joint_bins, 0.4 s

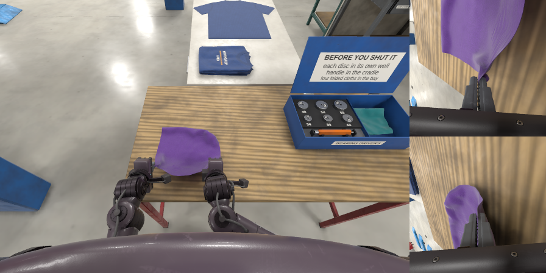R joints 1 18 -63 102 56 -51 -79, 434 -36 82, 70 0 -71, -71 0 -70, 2. L joints -31 -7 -1 116 3 -40 81, 435 205 82, 70 0 -72, -72 0 -70, 2. Torso joints 910. Base. Head 0 56. Camera 124 0 748, 56 0 -83, 0 -100 0

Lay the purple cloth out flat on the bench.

116 130 122 121 128 141 138 0 112 128 130 121 123 146 130 9 128 128 128 128 128 128
